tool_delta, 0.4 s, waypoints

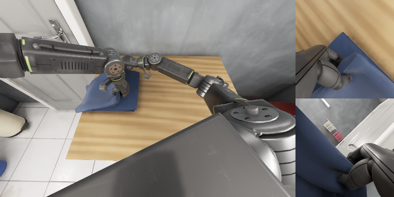R -152 446 463, -69 71 11, -72 -70 1, 5, tips 14 32 102, 18 50 105, 4 50 105, -11 47 103, -24 47 92. L -154 445 289, -63 78 7, -78 -63 1, 6, tips 13 -33 103, 17 -51 104, 4 -52 104, -10 -50 102, -23 -50 92. Base. Camera 542, 0 86 52, 100 0 0

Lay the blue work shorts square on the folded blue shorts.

R500473499498500500495t500512495i499491497m500496498r500498499l500500500 L500473501495500500494t502488495i501507498m500502499r500501500l500500500 B500500500
